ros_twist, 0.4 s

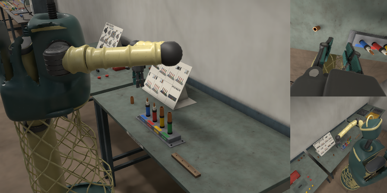R 481 112 198, 0 0 -100, 22 -98 0, 42. Base. Camera 253 -1682 957, 13 89 -43, 98 -17 -5

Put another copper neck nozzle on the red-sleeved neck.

twist: {linear: {x: -0.053, y: 0.187, z: -0.026}, angular: {x: -0.01, y: 0.00, z: 0.00}}
gripper: {position: 0.045}
cmd_vel: {linear: {x: 0.000, y: 0.000}, angular: {z: 0.000}}
